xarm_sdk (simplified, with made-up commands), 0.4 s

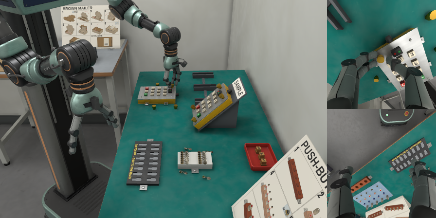R 477 -203 202, 0 0 -100, 0 100 0, 126, tips 0 -75 146, 12 74 147, -12 74 147. L 308 402 55, 0 0 -100, -1 -100 0, 19, tips 0 19 146, 12 -17 146, -12 -17 147. Base. Camera 1031 -570 679, -53 66 -54, 79 61 -4
right.set_servo_cartesian([476.5, -203.2, 202.3, -179.9, -0.1, 180.0])
right.set_gripper_position(850)
right.move_thumb(0.0, -74.9, 145.6)
right.move_index(11.5, 73.7, 146.7)
right.move_middle(-11.5, 73.7, 146.7)
left.set_servo_cartesian([308.5, 402.3, 55.3, -179.9, -0.2, -0.3])
left.set_gripper_position(126)
left.move_thumb(0.0, 18.5, 145.6)
left.move_index(11.5, -17.4, 146.4)
left.move_middle(-11.5, -17.0, 147.0)
base.move(0.0, 0.0, 0.0)

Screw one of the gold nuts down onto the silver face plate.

right.set_servo_cartesian([476.5, -203.0, 202.4, -179.9, -0.1, 180.0])
left.set_servo_cartesian([309.3, 403.4, 53.2, -179.9, -0.1, 53.9])
left.set_gripper_position(127)
left.move_thumb(0.0, 17.8, 145.6)
left.move_index(11.5, -17.5, 146.4)
left.move_middle(-11.5, -16.9, 147.1)
base.move(0.2, 0.0, 0.0)
